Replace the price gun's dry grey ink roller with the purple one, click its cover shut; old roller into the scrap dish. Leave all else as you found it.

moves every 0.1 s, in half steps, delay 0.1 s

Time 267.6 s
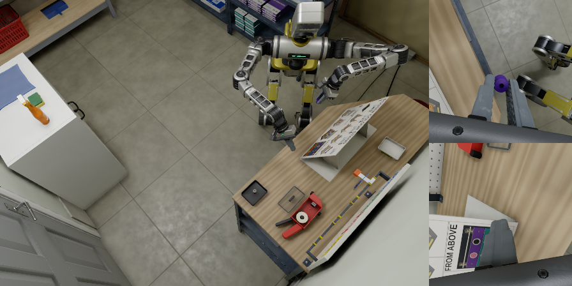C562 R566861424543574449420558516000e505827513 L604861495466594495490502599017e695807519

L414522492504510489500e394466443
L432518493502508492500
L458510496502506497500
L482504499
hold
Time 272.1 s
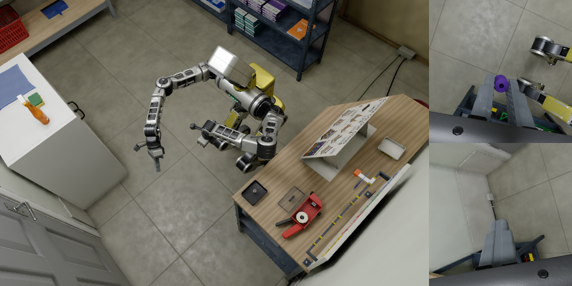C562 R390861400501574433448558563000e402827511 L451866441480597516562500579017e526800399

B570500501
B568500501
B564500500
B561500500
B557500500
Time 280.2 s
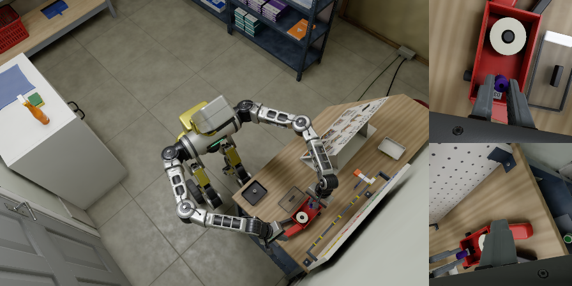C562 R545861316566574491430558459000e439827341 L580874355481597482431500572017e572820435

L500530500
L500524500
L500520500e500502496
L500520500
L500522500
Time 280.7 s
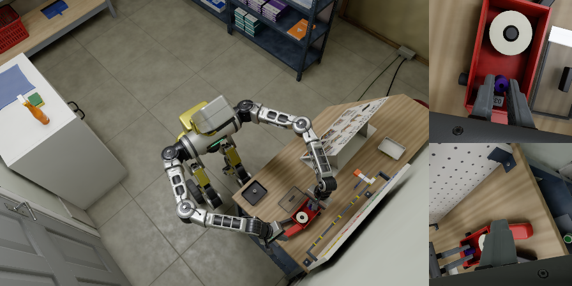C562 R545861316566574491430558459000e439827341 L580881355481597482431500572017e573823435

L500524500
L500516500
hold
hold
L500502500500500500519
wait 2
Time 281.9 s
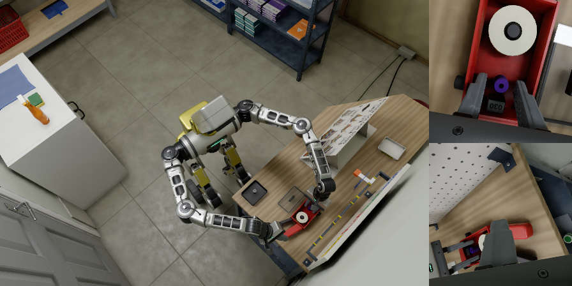C562 R545861316566574491430558459000e439827341 L580885355481597482431500572036e573824435

R536520530501498503500 L486454508499500502500
R554530543 L463452524498500503500
R563536551501498503500 L442466540495500504500
R566540554500498504500 L427486550493500508500
R552542542 L425500549493500508500
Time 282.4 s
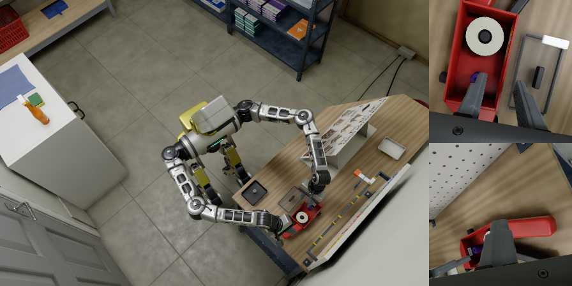C562 R557868326565576493429557458000e450829344 L571875361479596479431501572036e576819442

R528544523 L440502539494500506500e512490546
R508542507 L463500524
R500534500 L485500510
R500528500500498500500
R500524500
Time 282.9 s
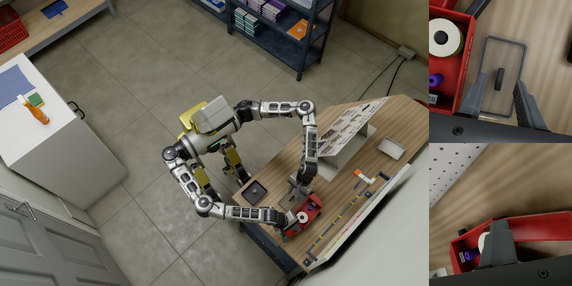C562 R563878330564576493429556457000e457834348 L560875368476594476431501572036e579817453

R500520500
R500526500
R500528500
hold
hold
L501502498
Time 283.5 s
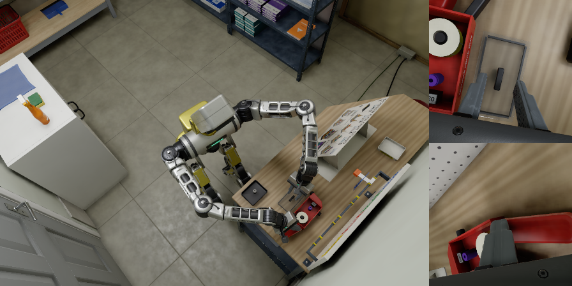C562 R563879330566575493430557457000e456835348 L560875368476594476431501572036e579817453

L501504498
L501518498
L500532500
L502536501
L503532499
L501530498
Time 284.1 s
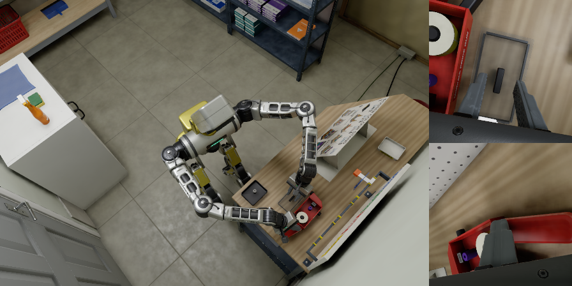C562 R563879330566575493430557457000e456835348 L560881369476594476431500572036e579819453

L501528498
L501518498
hold
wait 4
L504504498
hold
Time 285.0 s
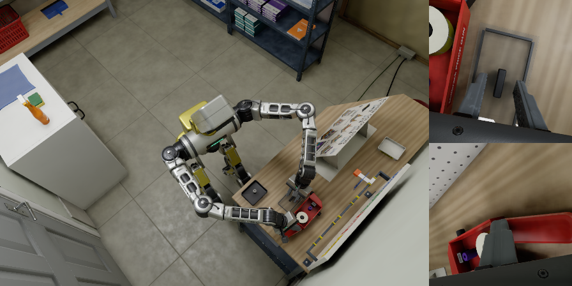C562 R563879330566575493430557457000e456835348 L559885369476594476431501572036e580821452

hold
hold
L501502498501498503464
hold
L501502498500500500500
hold
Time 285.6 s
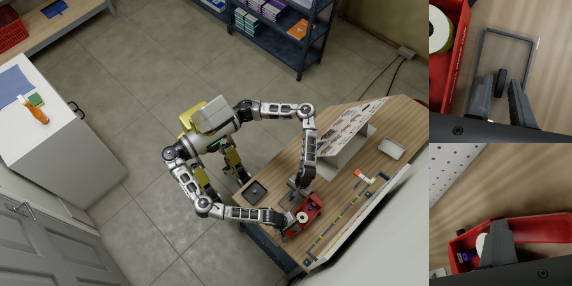C562 R563879330566575493430557457000e456835348 L560885369475594476430500571009e580821452

hold
hold
L504494498
L504478498
L503456495
L507438492
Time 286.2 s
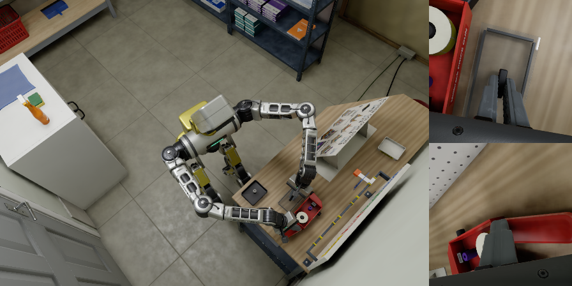C562 R563879330566575493430557457000e456835348 L560883368476594476430500572009e580820452

L518442478
L536466454
L548492438e479500437
L550502434
L545502443
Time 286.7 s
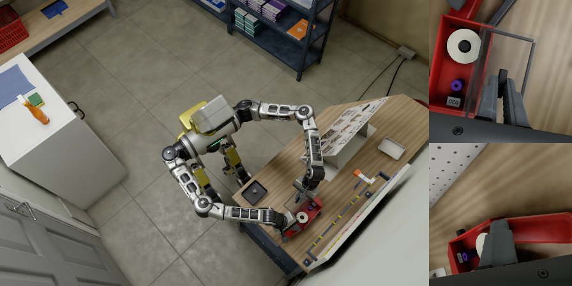C562 R563879330566575493430557457000e456835348 L566871360475594476430500572009e576817445

L535504456500500500500
L524502470
hold
hold
hold
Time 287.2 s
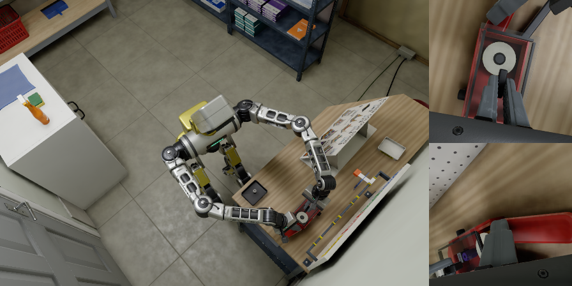C562 R563879330566575493430557457000e456835348 L574871350475594476431500572009e571820434

L505514496
L507524492
L506526494
L505522496
L504520498
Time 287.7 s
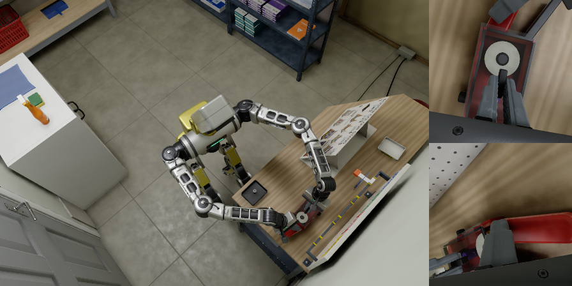C562 R563879330566575493430557457000e456835348 L574875350475594476431500572009e571822433

L502520497
L501524498
L501528498
L503534499
L503542499
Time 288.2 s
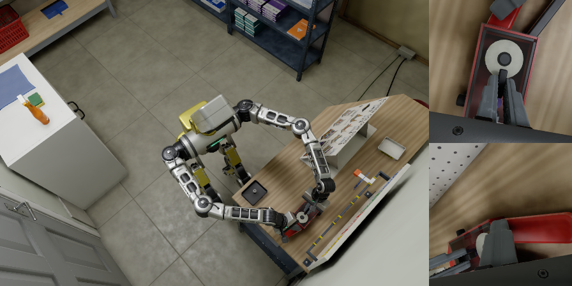C562 R563879330566575493430557457000e456835348 L574878349475594476430501572009e572824433

hold
hold
L501530498
L501518498
L501506498
L501498498
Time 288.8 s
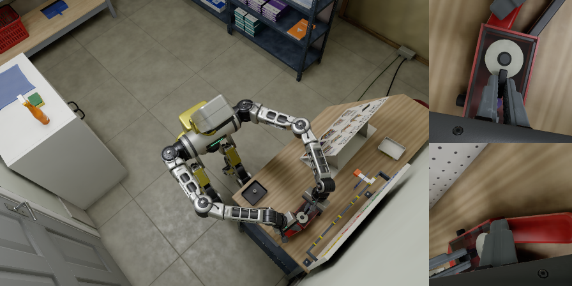C562 R563879330566575492430557457000e456836348 L574878350475594475431501572009e572824433

L501494498
hold
hold
L501496498501500498537
hold
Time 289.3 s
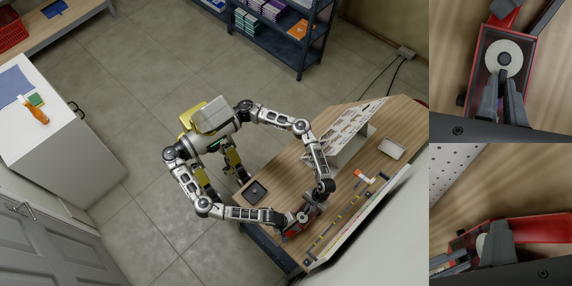C562 R563879330565575493430557457000e456835348 L574878349475594476431500572009e572824433

hold
hold
R500520500 L503498499
R500504500 L503484499
R493480500 L503464499
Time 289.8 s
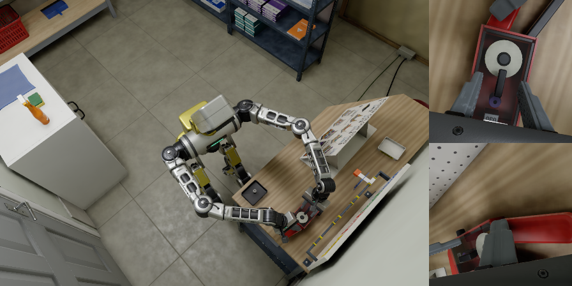C562 R563879330565575493430557457000e456835348 L574877350475594476431500572046e572823433

R478450501 L504444505
R462430501 L509434512
R448436502 L519436518
R446450501502500501540 L523448520
R457462503502500501540 L519462518
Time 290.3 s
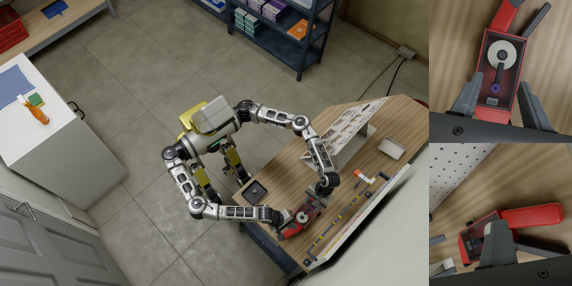C562 R555867330564576493429556457000e449828344 L577862352476594476430500572046e571817434

R473476503500500500531 L512478512
L504492505
hold
L500502500
hold
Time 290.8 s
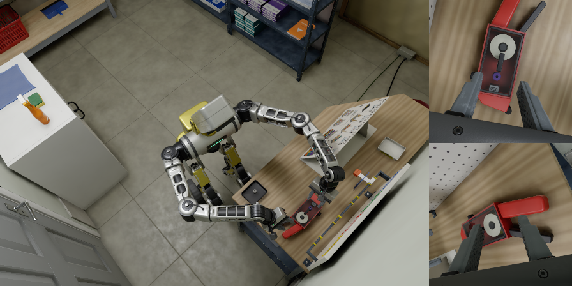C562 R549861331564576493429556457046e442825342 L579857354475594476431500572046e571815435

hold
hold
hold
hold
L497500501
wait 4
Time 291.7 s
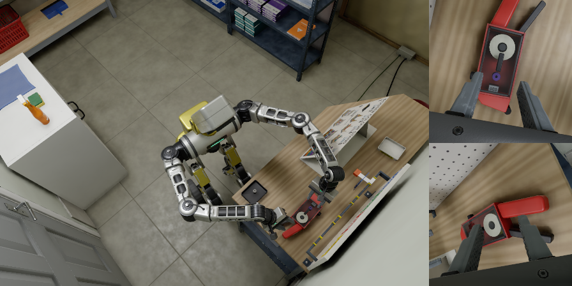C562 R549862331564576493429556457046e442825342 L579857354475594476431500572046e571815435

hold
hold
hold
hold
hold
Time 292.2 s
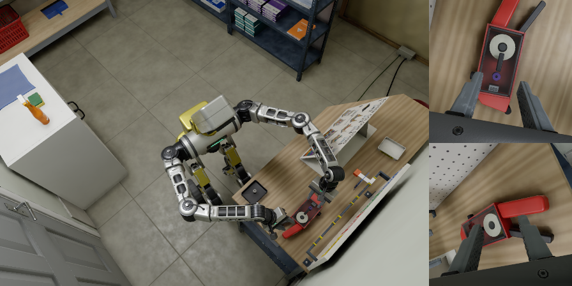C562 R549862331564576493429556457046e442825342 L579857354475594476431500572046e571815435

done
